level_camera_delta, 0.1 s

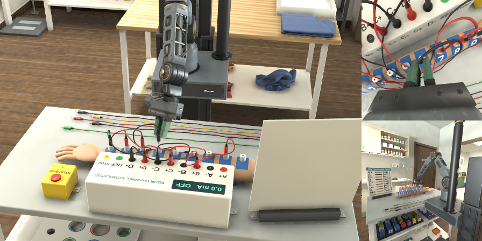R -62 886 1295, -22 85 -47, -91 0 42, 11. Base. Camera 1035, 0 54 84, 100 0 0

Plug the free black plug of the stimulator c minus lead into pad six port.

R501505499500500500490 B500500500
